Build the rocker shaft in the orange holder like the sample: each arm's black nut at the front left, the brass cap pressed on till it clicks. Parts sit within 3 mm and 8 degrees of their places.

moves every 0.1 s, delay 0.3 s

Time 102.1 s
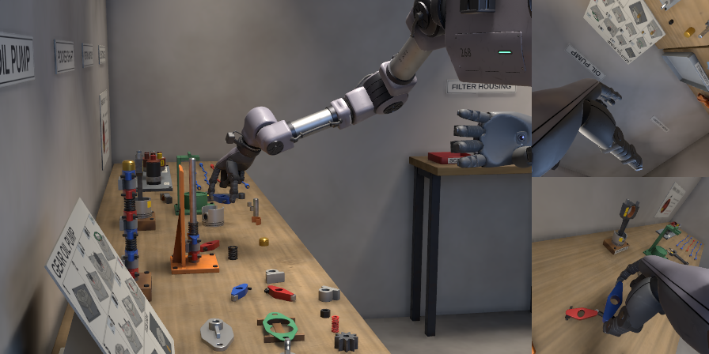C509 R472589741485598484445505583050t515503625i525591626m505545562r488543555l472540551e574523728 L579530499481488403598494482096t515512623i526395624m505394625r484394622l460398603e691535550

R499461451500510503500
R499460453499510504500
R498461454497510505500
R495465458496510505500
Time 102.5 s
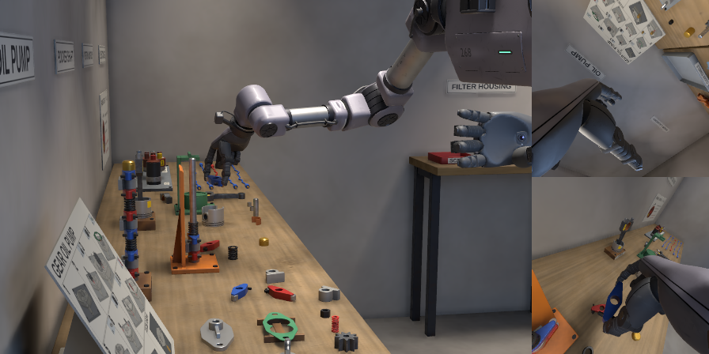C509 R470571718481598491458500591050t515503625i525591626m505545562r488543555l472540551e569534718 L579530499481488403598494482096t515512623i526395624m505394625r484394622l460398603e691535550

R491471464496510505500
R490479474496508504500
R491488483497505503500
R495495492499503501500
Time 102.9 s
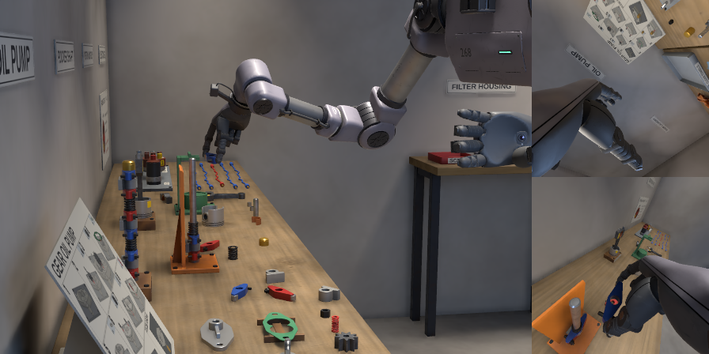C509 R468555700472595491472501596050t515503625i525591626m505545562r488543555l472540551e559545699 L579530499481488403598494482096t515512623i526395624m505394625r484394622l460398603e691535550

hold
R500500500500500500500
hold
hold
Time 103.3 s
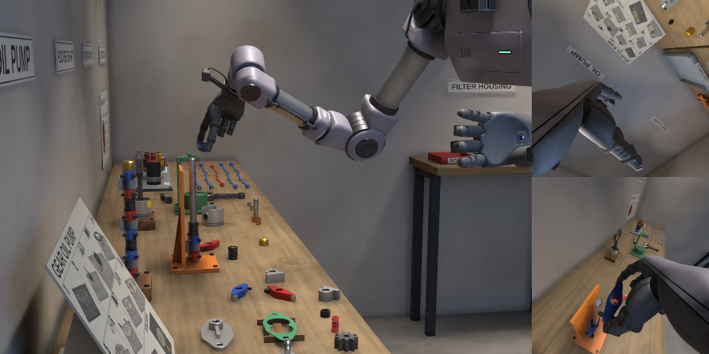C509 R465551694468594490479503598050t515503625i525591626m505545562r488543555l472540551e555546691 L579530499481488403598494482096t515512623i526395624m505394625r484394622l460398603e691535550

hold
hold
R491502498
R483505496501500501500
R482505495
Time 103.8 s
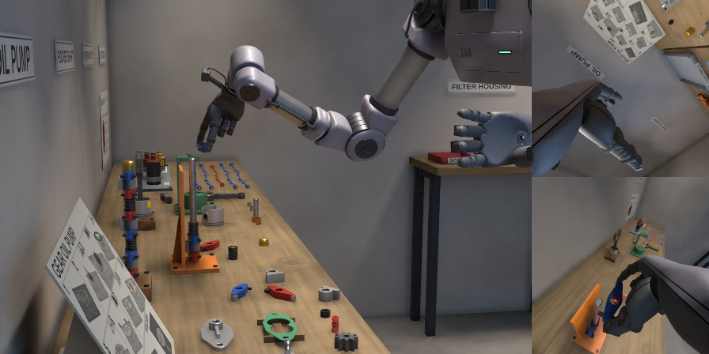C509 R465551694468594490479503598050t515503625i525591626m505545562r488543555l472540551e555546691 L579530499481488403598494482096t515512623i526395624m505394625r484394622l460398603e691535550

R488505496
R494508499
R498511500
R500516500
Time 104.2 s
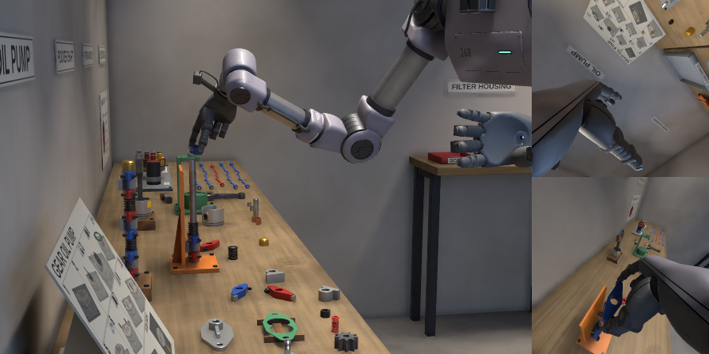C509 R460552693467594491479502598050t515503625i525591626m505545562r488543555l472540551e552547686 L579530499481488403598494482096t515512623i526395624m505394625r484394622l460398603e691535550

R500521500
R500532500500500501500
R500543500
R500550500
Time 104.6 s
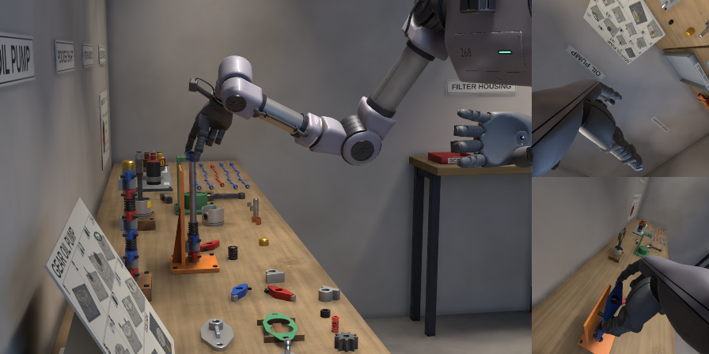C509 R458558692467594491479502598050t515503625i524591626m505545562r488543555l472540551e553548684 L579530499481488403598494482096t515512623i526395624m505394625r484394622l460398603e691535550

R500552500
R500548500
R500540500
R500528500
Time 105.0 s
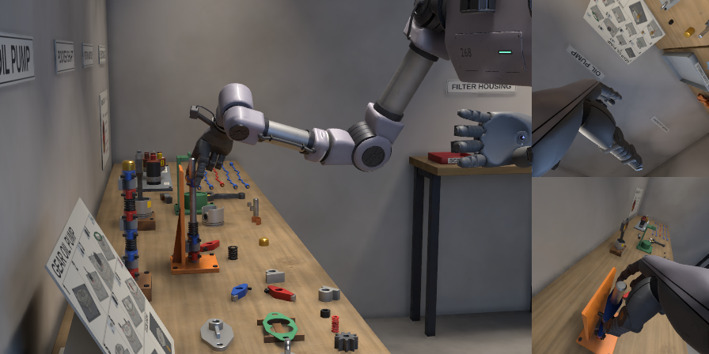C509 R458576692467594491479502598050t514503625i524591626m505545562r488543555l472540551e560552681 L579530499481488403598494482096t515512623i526395624m505394625r484394622l460398603e691535550

R500518500500500500500t503514500i499487500
R500508500t501505500i500495500
R500502500t499500500i500501500
Rt499499500
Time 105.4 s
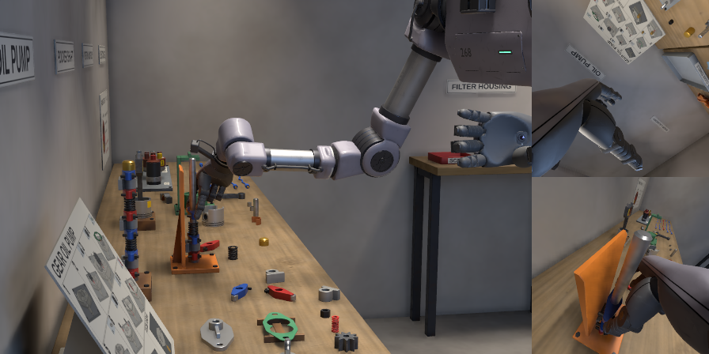C509 R458592692466594491479502598050t514503625i524591626m505545562r488543555l472540551e562554678 L579530499481488403598494482096t515512623i526395624m505394625r484394622l460398603e691535550

Rt500499500
Ri500501500
Rt500497500i500503500
Rt501493500i501507500m500499503r500499503l500499502
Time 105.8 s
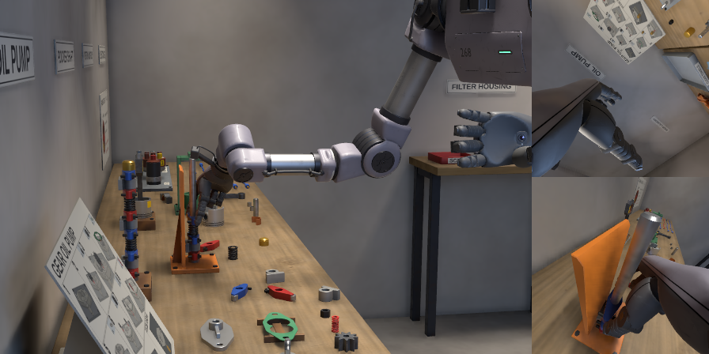C509 R458593692466594491479502598053t514501624i525593626m505545562r488543555l472540551e562554678 L579530499481488403598494482096t515512623i526395624m505394625r484394622l460398603e691535550

Ri501505500m500498507r500499505l500499504
Rm500499508r500499505l500499505
Rm500499507r500499506l500499505
Rm500500505r500499505l500499504
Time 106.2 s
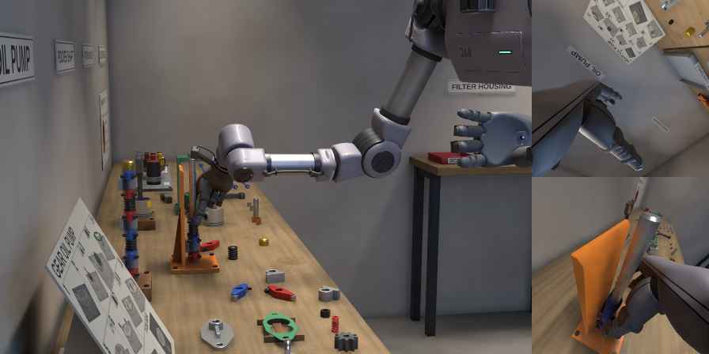C509 R458593692467594491479502598061t515495624i525599626m505544564r488542557l472540552e562554678 L579530499481488403598494482096t515512623i526395624m505394625r484394622l460398603e691535550

Rr500499504l500499503
hold
Rm500500501r500500501
R501499500r500500501l500500501
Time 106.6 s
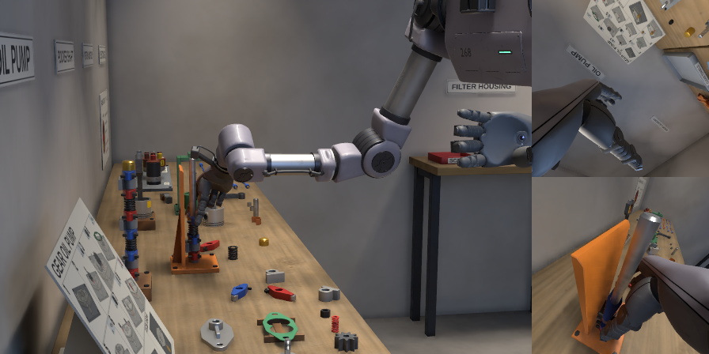C509 R458593692467594491479502598063t515493624i525599626m505543572r489541563l473538557e562554678 L579530499481488403598494482096t515512623i526395624m505394625r484394622l460398603e691535550

R509495501
R518491502
R526490503500498499500
R529491501500495499500t500502500i500499500
R528497497499488498500t500505500i500496500
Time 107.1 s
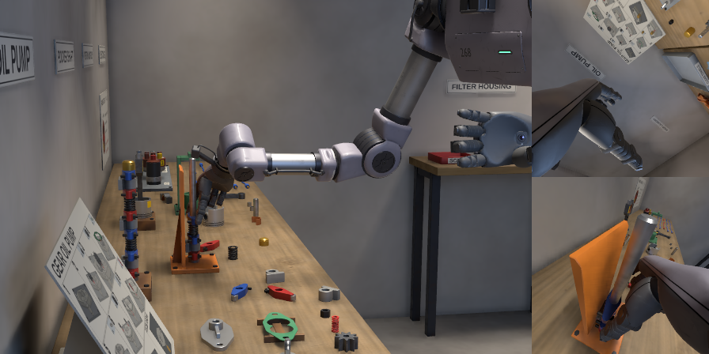C509 R461591693466594491479502598063t515493624i525599626m505543574r489540566l473538560e565555680 L579530499481488403598494482096t515512623i526395624m505394625r484394622l460398603e691535550

R526503493498480496500t500508500i499492500
R522508490498475496500t500510500i499490500
R518510487497473496500t500511500i499490500
R516512485496473497500t500511500i499490500
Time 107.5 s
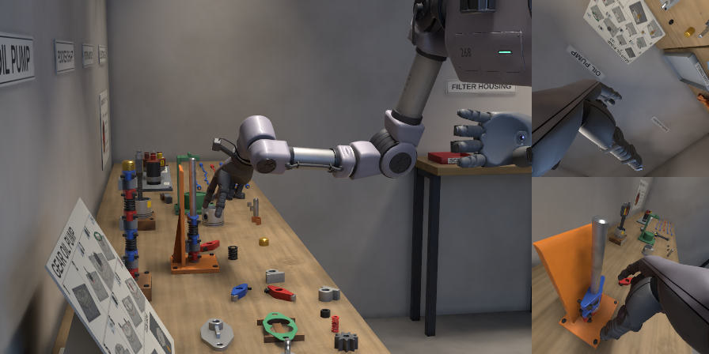C509 R473589692470594487467503594058t515497625i525596626m505543574r489540566l473538560e577555690 L579530499481488403598494482096t515512623i526395624m505394625r484394622l460398603e691535550

R515513484496472498500t500511500i499490500
R515513484495473498500t500504500i500494500
R514513483494473499500t500504499i500496499r500500499l500500499
R514513483494473500500t500497500i500498500r500500501l500499500
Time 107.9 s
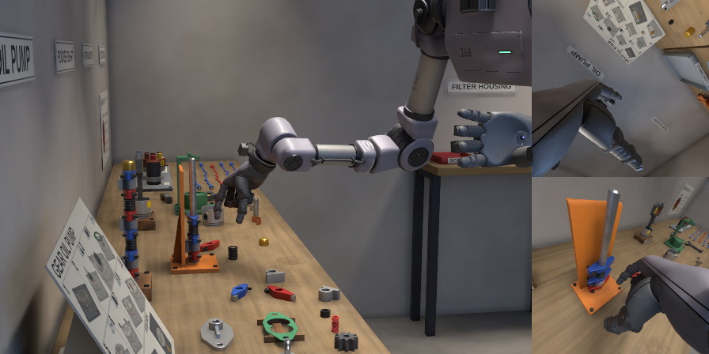C509 R480593687481595475438508578040t515508625i524584626m505543574r489540566l473538560e585552698 L579530499481488403598494482096t515512623i526395624m505394625r484394622l460398603e691535550

R515514483494474500500t500501500i500497500r500500501
R516514482493474501500t500504500r500500501
R516514482492473502500t500507500i499494499m500500499r500500499l500501499
R518514482492474503500t500501500i500499500m500501500r500500499l500501500
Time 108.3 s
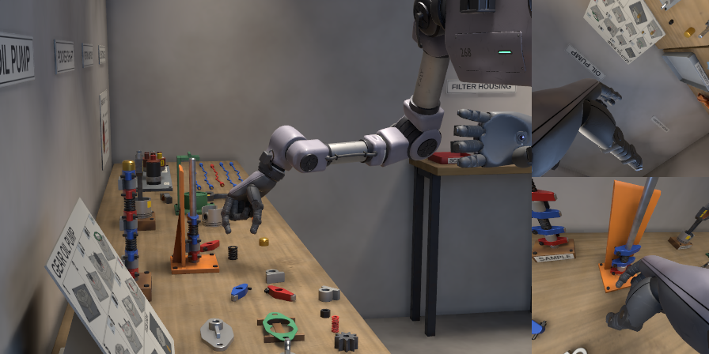C509 R488599678497593463411514543032t515513624i523577626m505543574r489540566l473537559e592546708 L579530499481488403598494482096t515512623i526395624m505394625r484394622l460398603e691535550

R518514482492475503500t499500500
R518513482491477503500m500500501
R516510485492481504500t500501500
R511507490494487503500
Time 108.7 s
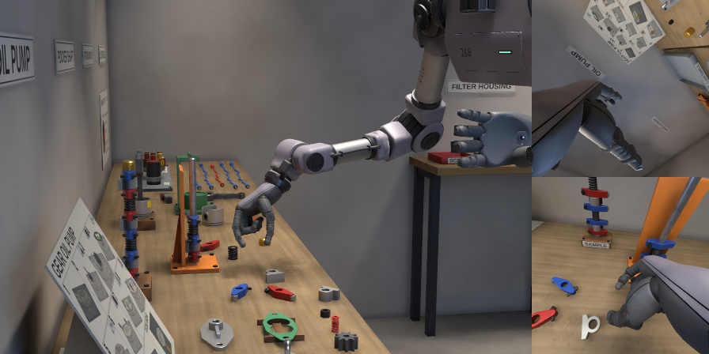C509 R495604671508589455401514509025t515518624i523573625m505543573r489540566l473538559e593543712 L579530499481488403598494482096t515512623i526395624m505394625r484394622l460398603e691535550

R508505493496491502500
hold
hold
hold
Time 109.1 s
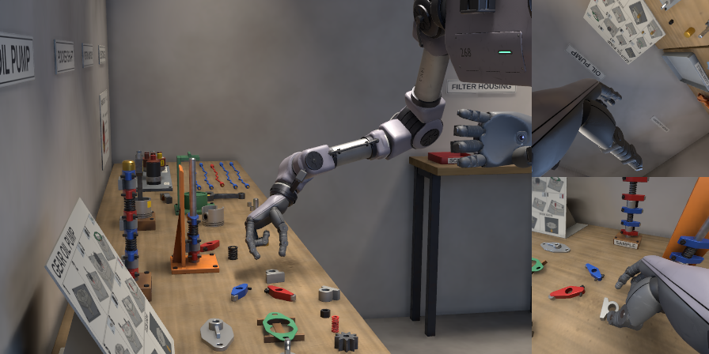C509 R502609664517585450402508481026t515518624i523575626m505543574r489540566l473538560e593542714 L579530499481488403598494482096t515512623i526395624m505394625r484394622l460398603e691535550

hold
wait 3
R501508499
R501516499
R500519499
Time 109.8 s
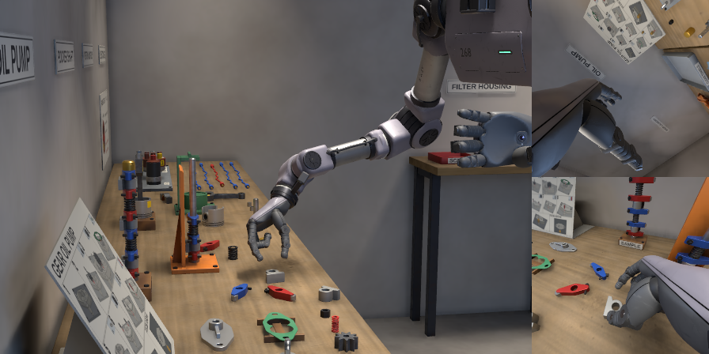C509 R503609663519584449403507477026t515518624i523575626m505543575r489540566l473538560e592542714 L579530499481488403598494482096t515512623i526395624m505394625r484394622l460398603e691535550

R499518500
R500515500
R501512500t500502500i500498500
R500507500t500505500i499494500
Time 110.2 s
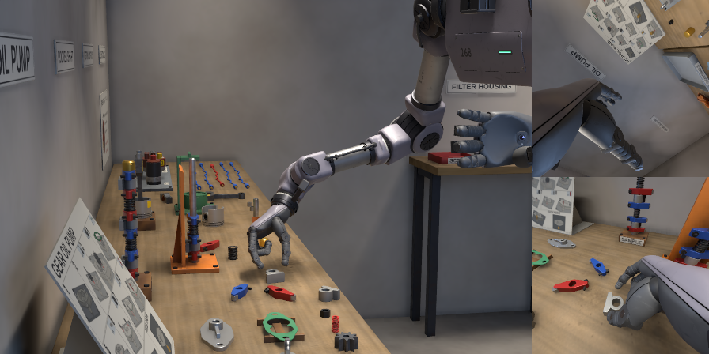C509 R503614663519584449403507477026t515518624i523575626m505543575r489540566l473538560e592545711 L579530499481488403598494482096t515512623i526395624m505394625r484394622l460398603e691535550

Rt500508500i499491500
Rt500510500i499490500
Rt500511500i499494500
Rt500499500i500498500
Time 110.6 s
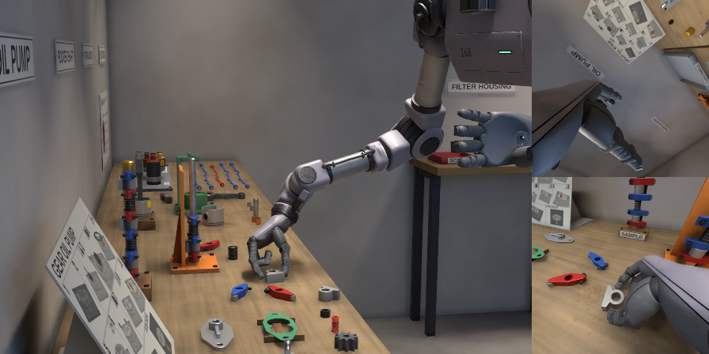C509 R503619663519584449403507477021t515521624i523571626m505543575r489540566l473538560e592547707 L579530499481488403598494482096t515512623i526395624m505394625r484394622l460398603e691535550

Rt501506498i499490497m500500498r500500499l500500499
Rt502514495i499482493m500500497r500500497l500500497
Rt502521493i498479491m500500497
Ri498481492m500500497r500500497l500500498
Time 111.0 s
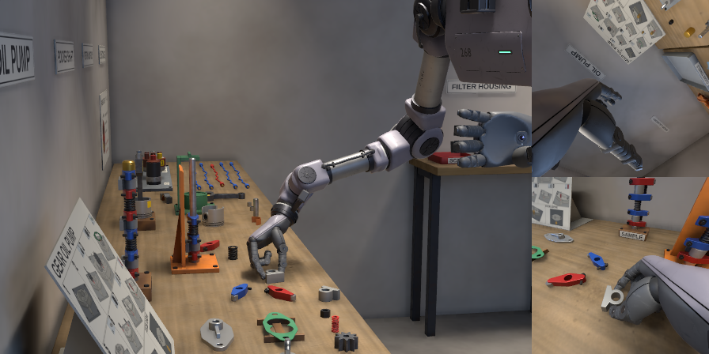C509 R503619663518584449403507477014t515526625i522567627m505543575r489540566l473538560e592547707 L579530499481488403598494482096t515512623i526395624m505394625r484394622l460398603e691535550

R500500500t503522494i498481493m500500497r500500497l500500498
Rt504515496i499487496m500500497l500500498
Rt504510498i499492498m500500497r500500497l500500498
R500499500t504509498m500500497l500500498
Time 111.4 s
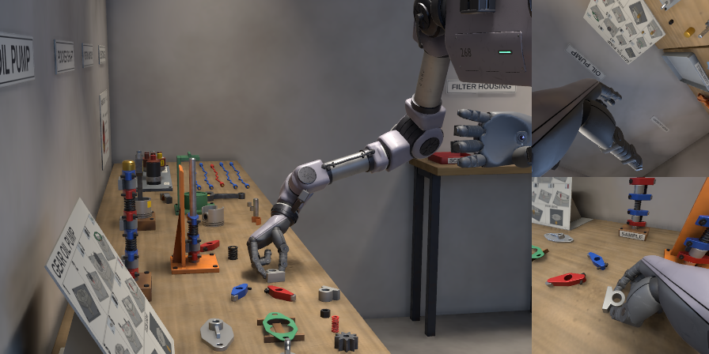C509 R503619663519584449403507477012t513527624i522563625m505543570r489540562l473538557e592547707 L579530499481488403598494482096t515512623i526395624m505394625r484394622l460398603e691535550

R500490500i499490497m500500497r500501497l500501498
R500478501m500500497l500501498
R498465502500501500500
R494458503501504499500m500501498r500501499l500501498
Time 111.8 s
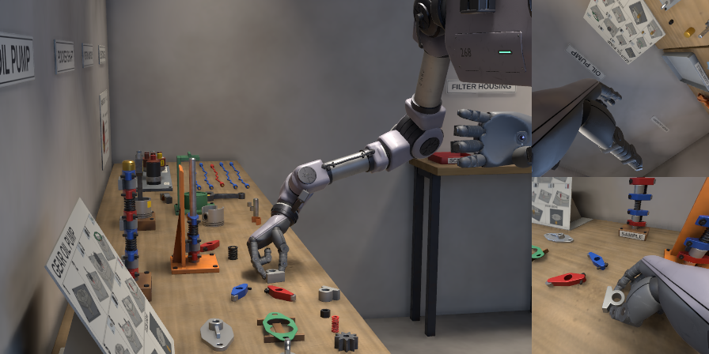C509 R503619663519584449403507477013t515526624i522564626m505544567r489540559l473538554e592546708 L579530499481488403598494482096t515512623i526395624m505394625r484394622l460398603e691535550

R488459507504512498500t502512497i499488496
R483464510506521497500t502514497i499486496m500501499r500501499l500501499
R480467511507526498500t502516496i499484495r500501499
R481470512506527499500t503518495i499482493
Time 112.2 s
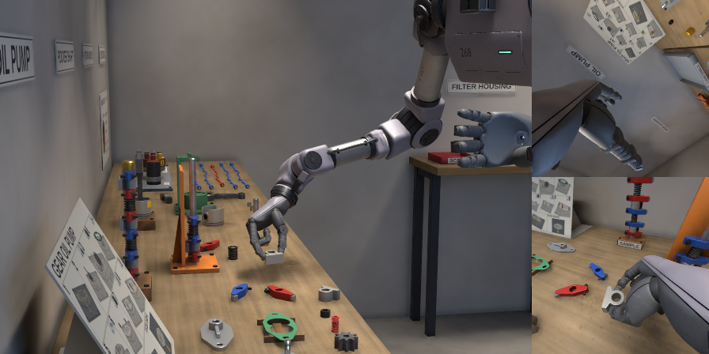C509 R502606664518584449402508480013t515526624i522564626m505544564r488541557l472539552e592541716 L579530499481488403598494481096t515512623i526395624m505394625r484394622l460398603e691535550

R482470514505527500500t503520494i498480492
R483470515505528500500t504521494i498479492
R485471515504528501500
R486471514502528503500
